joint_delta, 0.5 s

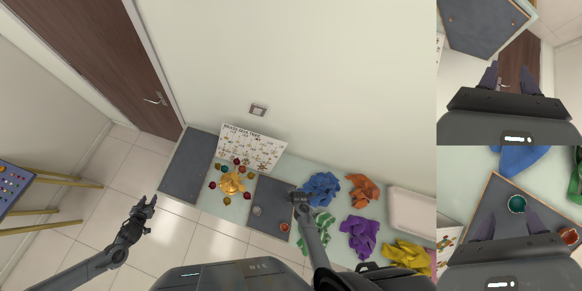R joints -28 11 13 84 1 -52 -111, 207 -471 99, 7 -29 -96, -97 -25 1, 62. L joints -17 68 -63 110 38 -28 58, 272 361 240, 67 0 -74, 0 100 0, 47. Torso joints 771. Base. Head -6 69. Camera 216 -6 1078, 36 -4 -93, -10 -99 0

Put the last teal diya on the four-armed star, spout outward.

R500506520456483550486500 L500499500500500500500500 B500500500 E501500
